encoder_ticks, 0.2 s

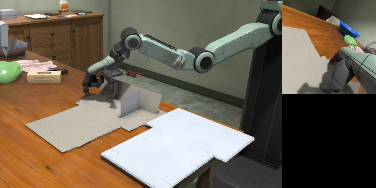R joints 26 62 53 -16 -81 30, 807 -391 806, 5 4 -100, 55 -84 0, 47, tips 20 11 148, 20 101 149, 8 52 89, -13 48 80. Torso joints 367. Camera 1558 489 1281, -70 -61 -38, -67 74 4
2343,2756,2647,1871,1125,2386,47,20,11,148,20,101,149,8,52,89,-13,48,80,367

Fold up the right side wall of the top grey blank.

2353,2801,2541,1834,1152,2465,43,20,15,144,20,99,147,8,52,89,-13,48,80,367
